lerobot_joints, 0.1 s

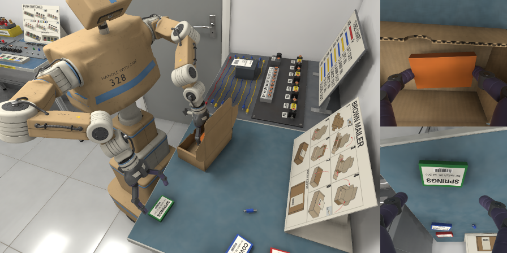R joints 112 46 -121 103 -54 -11 51, 504 -323 927, 44 4 -90, -9 100 0, 101, tips 0 -59 146, 0 59 146. L joints 104 -16 -124 58 -62 19 84, 482 28 890, 18 2 -98, -9 100 1, 79, tips 0 48 146, 0 -48 146. Torso joints 491. Base. Camera 895 -563 1643, -47 55 -69, 81 59 -8
{"right_j1.pos": 111.8, "right_j2.pos": 45.7, "right_j3.pos": -121.4, "right_j4.pos": 103.5, "right_j5.pos": -54.3, "right_j6.pos": -10.5, "right_j7.pos": 50.6, "right_grip.pos": 80, "right_thumb_x.pos": 0.0, "right_thumb_y.pos": -59.3, "right_thumb_z.pos": 146.1, "right_index_x.pos": 0.0, "right_index_y.pos": 58.7, "right_index_z.pos": 146.4, "left_j1.pos": 104.2, "left_j2.pos": -16.5, "left_j3.pos": -124.3, "left_j4.pos": 57.8, "left_j5.pos": -61.8, "left_j6.pos": 19.3, "left_j7.pos": 83.6, "left_grip.pos": 63, "left_thumb_x.pos": 0.0, "left_thumb_y.pos": 47.7, "left_thumb_z.pos": 146.1, "left_index_x.pos": 0.0, "left_index_y.pos": -48.2, "left_index_z.pos": 146.1, "t1.pos": 490.6, "forward.pos": 0.0, "left.pos": 0.0, "turn_left.pos": 0.0}

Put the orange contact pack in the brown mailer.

{"right_j1.pos": 111.8, "right_j2.pos": 45.7, "right_j3.pos": -121.4, "right_j4.pos": 103.5, "right_j5.pos": -54.3, "right_j6.pos": -10.5, "right_j7.pos": 50.6, "right_grip.pos": 81, "right_thumb_x.pos": 0.0, "right_thumb_y.pos": -59.5, "right_thumb_z.pos": 145.9, "right_index_x.pos": 0.0, "right_index_y.pos": 59.1, "right_index_z.pos": 146.4, "left_j1.pos": 103.1, "left_j2.pos": -16.2, "left_j3.pos": -125.6, "left_j4.pos": 57.8, "left_j5.pos": -59.0, "left_j6.pos": 18.7, "left_j7.pos": 79.4, "left_grip.pos": 51, "left_thumb_x.pos": 0.0, "left_thumb_y.pos": 31.8, "left_thumb_z.pos": 145.1, "left_index_x.pos": 0.0, "left_index_y.pos": -23.9, "left_index_z.pos": 144.0, "t1.pos": 490.6, "forward.pos": 0.0, "left.pos": 0.0, "turn_left.pos": 0.0}
